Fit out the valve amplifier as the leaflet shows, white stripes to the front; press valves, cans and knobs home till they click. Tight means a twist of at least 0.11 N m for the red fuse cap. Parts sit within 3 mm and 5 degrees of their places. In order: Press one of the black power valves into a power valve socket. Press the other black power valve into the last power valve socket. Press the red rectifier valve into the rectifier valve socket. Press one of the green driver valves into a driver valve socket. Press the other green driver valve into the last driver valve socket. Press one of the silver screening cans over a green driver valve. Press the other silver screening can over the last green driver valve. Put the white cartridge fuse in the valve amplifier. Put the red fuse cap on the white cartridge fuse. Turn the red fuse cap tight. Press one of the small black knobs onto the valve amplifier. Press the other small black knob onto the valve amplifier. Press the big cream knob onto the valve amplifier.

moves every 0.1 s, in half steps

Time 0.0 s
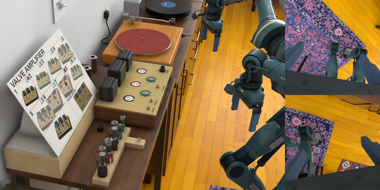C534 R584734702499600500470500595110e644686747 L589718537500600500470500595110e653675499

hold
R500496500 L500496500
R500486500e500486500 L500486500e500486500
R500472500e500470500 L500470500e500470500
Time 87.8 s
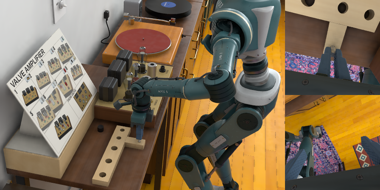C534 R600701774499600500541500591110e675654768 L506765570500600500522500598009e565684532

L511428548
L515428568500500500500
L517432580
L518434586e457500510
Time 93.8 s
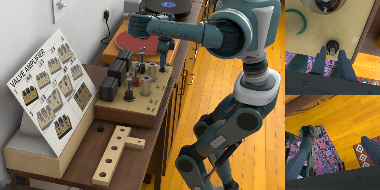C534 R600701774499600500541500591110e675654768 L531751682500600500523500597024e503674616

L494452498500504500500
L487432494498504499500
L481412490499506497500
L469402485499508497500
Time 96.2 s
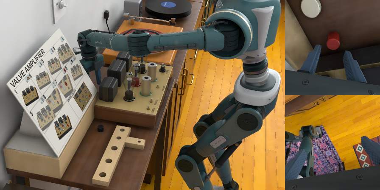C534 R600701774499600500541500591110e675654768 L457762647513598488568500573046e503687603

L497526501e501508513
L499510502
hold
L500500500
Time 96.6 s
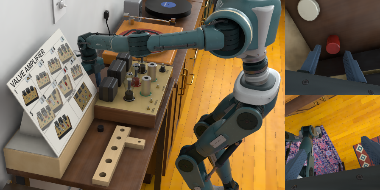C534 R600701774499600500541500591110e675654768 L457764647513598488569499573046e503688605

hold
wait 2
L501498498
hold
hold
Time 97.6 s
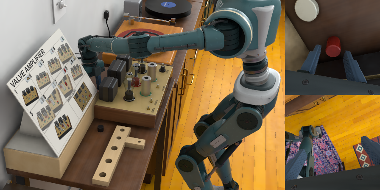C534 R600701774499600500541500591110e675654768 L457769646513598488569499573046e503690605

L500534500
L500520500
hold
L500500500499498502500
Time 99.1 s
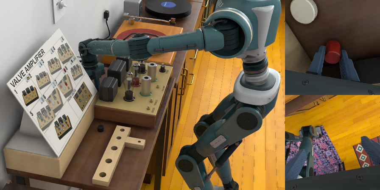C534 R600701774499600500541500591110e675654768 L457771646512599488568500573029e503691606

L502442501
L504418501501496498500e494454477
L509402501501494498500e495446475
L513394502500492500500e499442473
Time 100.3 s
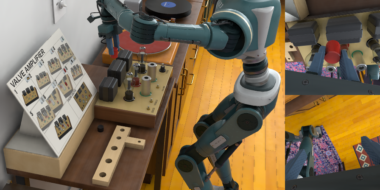C534 R601701774499600500541500591110e675655768 L480720651514599490554500584029e506665589

L598476536501484498500
L598488543501484498500
L595496548501484498500
L593508551501484498500e495490530
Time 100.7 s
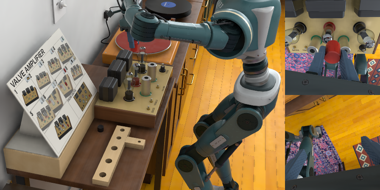C534 R601701774499600500541500591110e675654768 L501716659515599492544500590029e506663589

L591518555501482498500e494488539
L586532559501484498500
L579542559501484498500
L571554559500486500500
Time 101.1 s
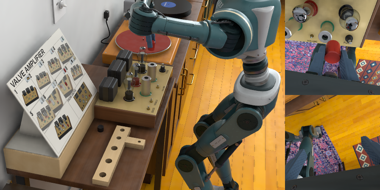C534 R600701774499600500541500591110e675654768 L519722671516598494533500594029e504663599

L564562556500486500500
L552572548501488498500
L540578538501490498500
L523572523e498528532
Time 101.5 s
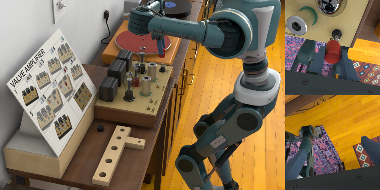C534 R600701774499600500541500591110e675654768 L530737681517598495524500597029e503669612

L511558509502496501500e499520516
L501540503e498522503
L500526500e499516502
hold
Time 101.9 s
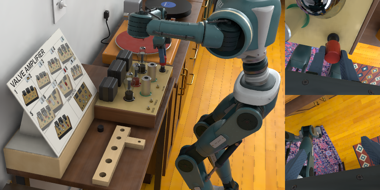C534 R600701774499600500541500591110e675654768 L531747682517598496523500597029e503673614

L500504500
hold
hold
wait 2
L500504500
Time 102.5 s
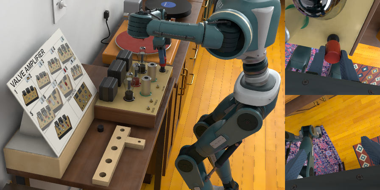C534 R600701774499600500541500591110e675655768 L531747682517598496523500597029e503674614

L500508500
L501510498
L501510498
L502512501
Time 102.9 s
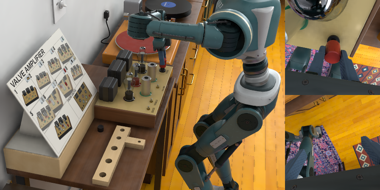C534 R600701774499600500541500591110e675655768 L531749682517598496523500597029e503675614

L500512500
L500512500
L500512500
L500512500
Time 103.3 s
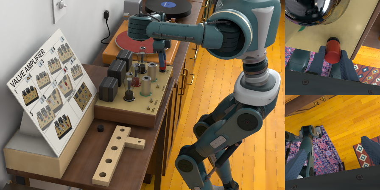C534 R600701774499600500541500591110e675655768 L531751682517598496523500597029e502676615

L500510500
L500506500
hold
L500500500
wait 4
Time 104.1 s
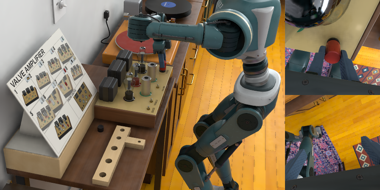C534 R600701774499600500541500591110e675655768 L531752682517598496523500597029e502677615

hold
L500500500500500500510
hold
hold
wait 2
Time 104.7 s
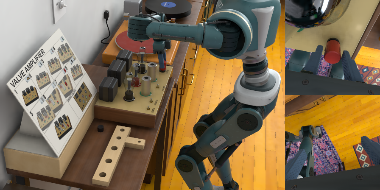C534 R600701774499600500541500591110e675655768 L531752682517598496523500597039e502677615

L500500500501500503500
L499500502503500507500
L499500502503500514500
L497502501504500519500
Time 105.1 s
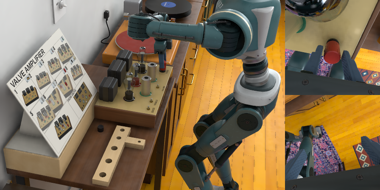C534 R600701774499600500541500591110e675655768 L531752682510599498523500597039e503676615

L498500499504500519500
L500500500505500515500
L500500500503500509500
hold
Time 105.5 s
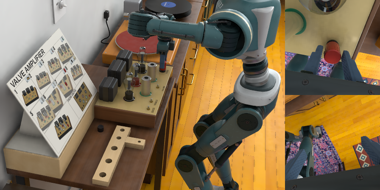C534 R600701774499600500541500591110e675655768 L531752682500600501523499597039e503674616

hold
L499500502500500500485
hold
L500500500
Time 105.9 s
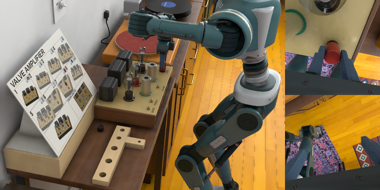C534 R600701774499600500541500591110e675655768 L531752682500600500523500597030e503673617

L500500500500500500500
hold
L500500500500500500493
L500500500500500500504
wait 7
L500502500
hold
hold
L500502500500542500500
L500502500500586500500e501494503
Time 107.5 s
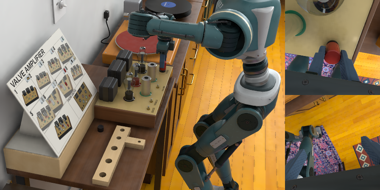C534 R600701774499600500541500591110e675655768 L531752682500600500533500594029e503674617

L500502500500606500500
L500502500499608502500
L500502500499606502500
L500502500502606501500e500494500
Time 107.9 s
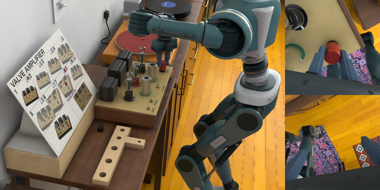C534 R600701774499600500541500591110e675655768 L531752682500600500589500545029e503673617

L500502500502606501500
L500502500501608503500
L500502500501608503500
L500502500502606501500e502494504
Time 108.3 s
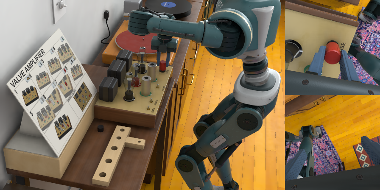C534 R600701774499600500541500591110e675654768 L531753682500600500595500470029e503672617

L500502500502606501500
L500502500502608501500
L500502500502608501500
L500502500502606501500e500496500
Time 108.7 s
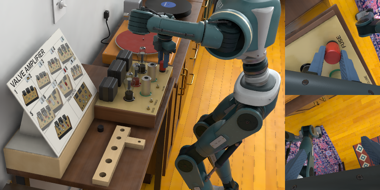C534 R601701774499600500541500591110e675655768 L531753682500600500555500417029e503672617

L500502500502606501500
L500502500502606501500
L500502500502608501500e499496497
L500502500502608501500
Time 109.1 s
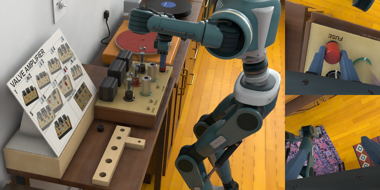C534 R600701774499600500541500591110e675655768 L531753682500600500472500404029e503671618

L499502502502606501500
L499502502503606499500
L500502500503608499500e502494501
L500502500502608501500
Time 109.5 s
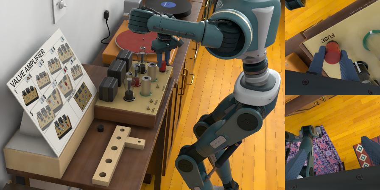C534 R601701774499600500541500591110e675655768 L531753682500600500413500451029e503670618

L502502501502606501500
L502502501500600500500
L502502501500564500500
hold
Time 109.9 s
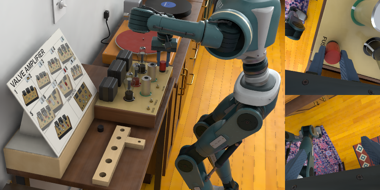C534 R600701774499600500541500591110e675655768 L531753682500600500401500514029e503670618

hold
L502502501501500498500
hold
hold
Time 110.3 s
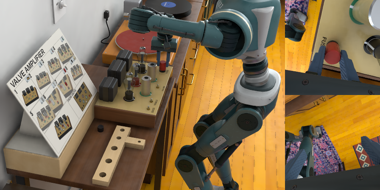C534 R600701774499600500541500591110e675655768 L531753682500600500401500516029e503670618

L502502501500498500510
L502502501500498500507
hold
hold
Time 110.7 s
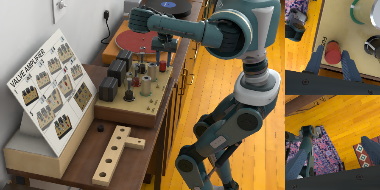C534 R601701774499600500541500591110e675655768 L531753682500600500401500516036e503670618

L500498500501492498500
L500500500500456500500
L500500500500414500500e500496500
L500500500500394500500
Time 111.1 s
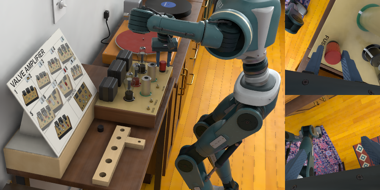C534 R600701774499600500541500591110e675655768 L531753682500600500400500495036e503670618

L500500500500390500500
L500500500498388499500e501502503
L500500500498388499500
L499500502500388500500
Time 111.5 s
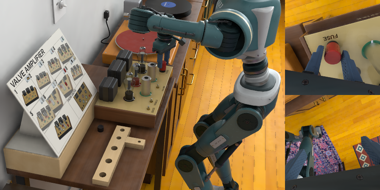C534 R600701774499600500541500591110e675655768 L531753682500600500434500424036e503671618

L500500500500388500500e500500500
L500500500500388500500
L500500500500388500500
L500500500498390499500e500504500
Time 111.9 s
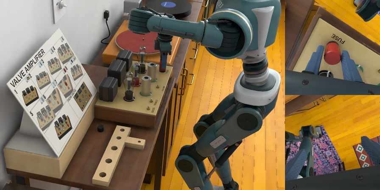C534 R600701774499600500541500591110e675654768 L531753682500600500520500402036e503671618

L498500499498390499500
L500500500500388500500e500498500
L500500500500388500500
L500500500498388499500
